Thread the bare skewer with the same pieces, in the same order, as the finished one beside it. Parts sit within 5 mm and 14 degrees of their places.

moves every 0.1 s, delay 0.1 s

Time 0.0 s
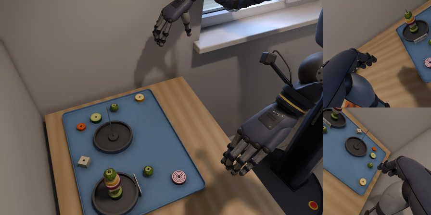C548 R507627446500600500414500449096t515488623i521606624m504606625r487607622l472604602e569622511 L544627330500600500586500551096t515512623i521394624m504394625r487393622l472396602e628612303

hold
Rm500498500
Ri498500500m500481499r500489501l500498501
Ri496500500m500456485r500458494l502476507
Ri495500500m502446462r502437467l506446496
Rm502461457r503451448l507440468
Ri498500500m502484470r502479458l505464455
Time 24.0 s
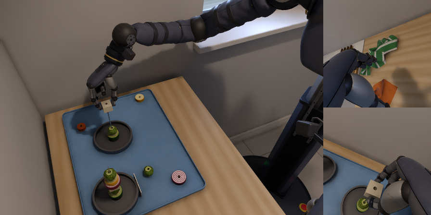C548 R451654389512595471408500460014t515526624i515566626m507544564r490542558l478541552e529629460 L557627282500600500566500575096t515512623i521394624m504394625r487393622l472396602e645612282

R500543500
R500542500
R500533500
R501523500
R500511500
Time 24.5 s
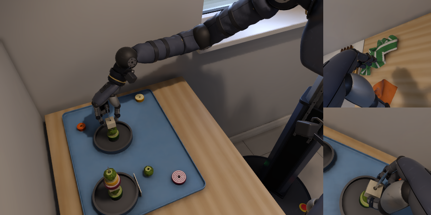C548 R451675389513595471408500460014t515526624i515566626m507544564r490542558l478541552e534634457 L557627282500600500566500575096t515512623i521394624m504394625r487393622l472396602e645612282

R500503500
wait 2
Rt501504499i501496499
Rt499500500i500499500
Rt500498500i500502500
Rt500497500i500503500
R500499501t500496500i500504500
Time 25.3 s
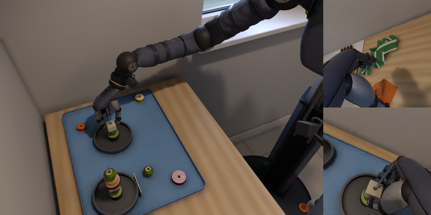C548 R451677389512595471408500460018t514524625i515568626m507544564r490542558l478541552e534635457 L557627282500600500566500575096t515512623i521394624m504394625r487393622l472396602e645612282

R499498502t500493500i500508500m500499502r500500502l500500502
R497494506t501486500i500515500m500499506r500498503l500500503
R496491512t501499500i500502500m500499507r500497504l500499503
R499489515t501495500i500505500m499500506r500498503l500500503
R504488517t500495500i500505500m499500504r500500502l500500502
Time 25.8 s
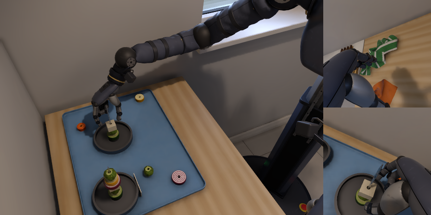C548 R450673393512595472408500460030t515515625i515578626m506543572r490539562l478540556e534633460 L557627282500600500566500575096t515512623i521394624m504394625r487393622l472396602e645612282

R516486518499500500500r500500502l500500502
R530487515r500500502
R541490504498500499500
R545495491497500498500r500501502l501499502
R543502478497500498500
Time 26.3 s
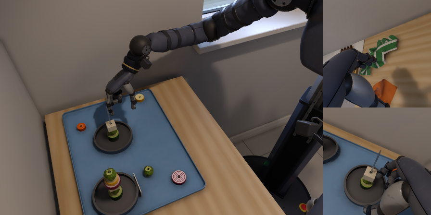C548 R467668397513594469408500461040t515509625i515584626m506543574r490539565l478540558e545634471 L557627282500600500566500575096t515512623i521394624m504394625r487393622l472396602e645612282

R539507469497499498500
R536511464496499498500
R533512462496500498500
R531512461496500498500
R529513461496500499500
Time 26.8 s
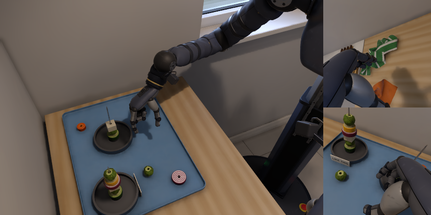C548 R486673378516591462408500460040t515509625i515584626m506543574r490540566l479539560e555643465 L557627282500600500566500575096t515512623i521394624m504394625r487393622l472396602e645612282

R529515460497500499500
R529515460497500498500
R529516462497500498500
R528516466
R525514474498500500500
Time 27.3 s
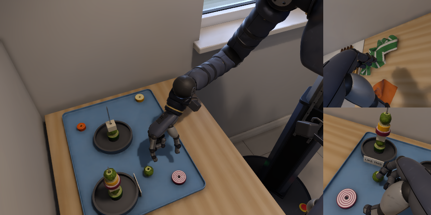C548 R502682357518589458408500461040t515509625i515584626m506543574r490540566l479539560e564652451 L557627282500600500566500575096t515512623i521394624m504394625r487393622l472396602e645612282

R519510483
R511506492
hold
hold
hold
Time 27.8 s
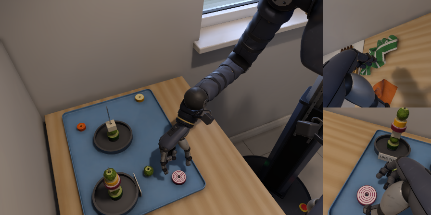C548 R508684352518588457408500461040t515509625i515584626m506543574r490540566l479539560e569654448 L557627282500600500566500575096t515512623i521394624m504394625r487393622l472396602e645612282

hold
hold
R502505497
R503511493t500503500i500498500
R503516492t500504500
R502518494i500497500
